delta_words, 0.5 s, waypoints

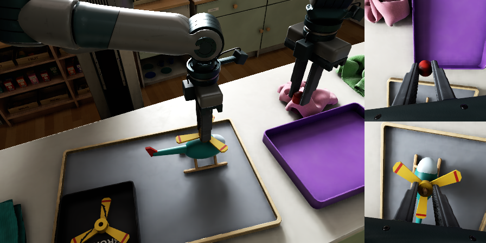R 23 506 469, 0 100 0, 21 0 -98, 29. L 267 450 523, 0 100 0, 47 0 -88, 26. Camera 1349, -5 71 71, 100 6 0

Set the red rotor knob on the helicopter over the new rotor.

R up 1 tipaway 0 open 17 L right 0 close 26
